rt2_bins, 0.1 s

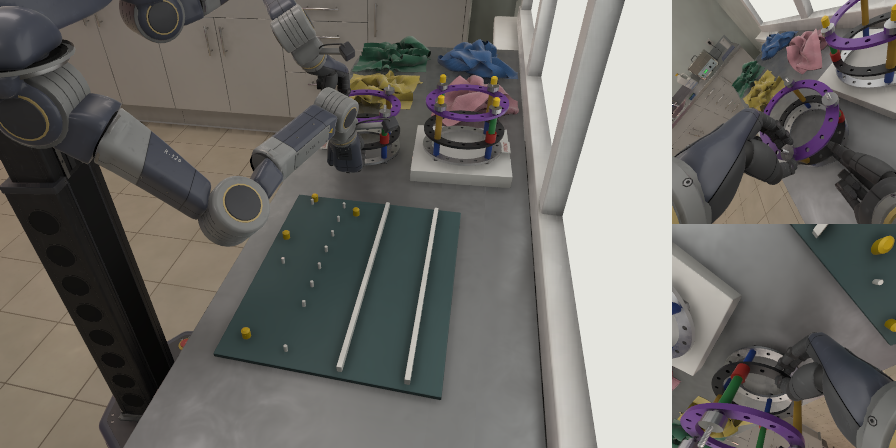R 495 211 52, 12 94 -31, -4 -31 -95, 0, tips 14 39 123, 23 54 125, 6 53 126, -10 43 56, -22 42 51. L 443 246 138, 1 0 -100, -44 -90 -1, 22, tips 15 -25 124, 24 -61 126, 6 -63 125, -10 -40 66, -21 -39 59. Base. Camera 548 -823 641, -9 78 -62, 100 8 -4

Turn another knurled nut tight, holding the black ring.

0 128 128 128 128 128 128 255 128 128 128 128 128 128 128 128 128 128 128 128 128 128 128 128 128 127 128 128 103 241 128 128 128 128 128 128 128 128 128 128 129 127 128 128 128 128 128 128
